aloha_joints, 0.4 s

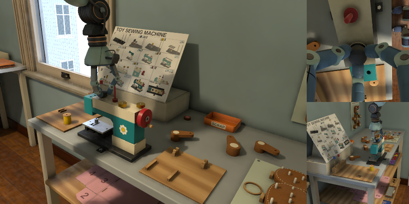R joints 14 17 109 -6 45 -150, 426 -141 169, 0 -12 -99, -77 63 -7, 19, tips 0 -19 146, 16 9 145, -14 8 145. Torso joints 271. Base. Camera -86 -706 435, 76 53 -37, 59 -81 5
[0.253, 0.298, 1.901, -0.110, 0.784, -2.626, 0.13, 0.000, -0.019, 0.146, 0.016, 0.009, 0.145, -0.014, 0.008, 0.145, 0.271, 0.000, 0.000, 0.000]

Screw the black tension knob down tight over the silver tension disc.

[0.252, 0.292, 1.907, -0.114, 0.781, -1.733, 0.03, 0.000, -0.001, 0.136, -0.006, -0.003, 0.132, 0.006, -0.004, 0.132, 0.271, 0.000, 0.000, 0.000]
